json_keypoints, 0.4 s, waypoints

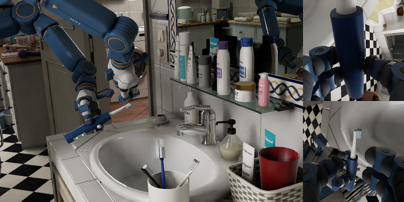R 529 -326 248, 18 61 -77, 16 -79 -59, 24, tips 0 -24 116, 15 23 117, -15 23 117. L 446 -246 135, -18 -81 -55, -41 -45 80, 23, tips 0 22 113, 15 -24 116, -15 -23 116. Camera 139 -1421 524, 39 88 -27, 91 -41 -5
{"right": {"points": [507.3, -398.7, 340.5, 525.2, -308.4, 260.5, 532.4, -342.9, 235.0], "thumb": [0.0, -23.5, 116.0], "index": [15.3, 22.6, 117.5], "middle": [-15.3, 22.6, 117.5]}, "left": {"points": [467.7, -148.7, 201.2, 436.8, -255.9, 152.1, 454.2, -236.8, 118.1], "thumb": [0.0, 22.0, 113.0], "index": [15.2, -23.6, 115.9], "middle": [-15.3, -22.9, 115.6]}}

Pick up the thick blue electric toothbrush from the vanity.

{"right": {"points": [511.7, -383.1, 317.9, 529.7, -292.6, 238.1, 536.3, -326.9, 212.5], "thumb": [0.0, -24.5, 115.9], "index": [15.3, 22.2, 117.8], "middle": [-15.3, 22.2, 117.8]}, "left": {"points": [466.6, -150.0, 201.5, 438.4, -254.0, 146.8, 450.0, -241.6, 124.5], "thumb": [0.0, 5.6, 103.5], "index": [14.6, -5.8, 106.5], "middle": [-15.2, -7.3, 107.2]}}
